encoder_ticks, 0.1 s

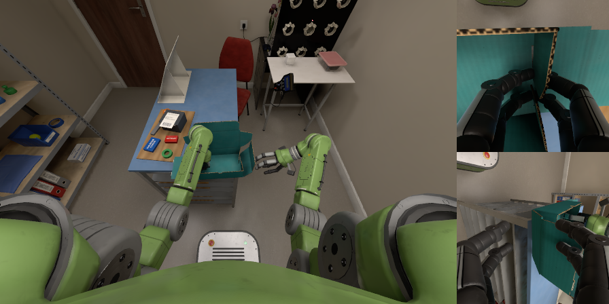R joints 22 -15 57 59 122 -162 -27, 437 -159 922, -7 76 -64, -5 64 76, 62, tips 19 -39 146, 18 39 146, -18 43 146, -18 -39 146. L joints -13 -19 68 51 37 -127 -34, 477 143 858, 1 14 -99, 0 99 14, 0, tips 19 9 146, 18 -4 145, -18 -5 145, -18 8 147. Torso joints 741. Base. Head 0 57. Camera 101 -1 1574, 54 0 -84, 0 -100 0
2301,1879,2693,2718,3439,207,1738,62,19,-39,146,18,39,146,-18,43,146,-18,-39,146,1903,1833,2825,2634,2471,601,1662,0,19,9,146,18,-4,145,-18,-5,145,-18,8,147,741,0,0,2048,2049,2699

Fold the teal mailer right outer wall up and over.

2263,1918,2664,2697,3448,251,1721,58,19,-38,146,18,38,146,-18,40,146,-18,-38,146,1904,1837,2817,2628,2471,605,1657,0,20,-7,138,16,15,134,-20,14,135,-20,-17,134,740,0,0,2048,2049,2699
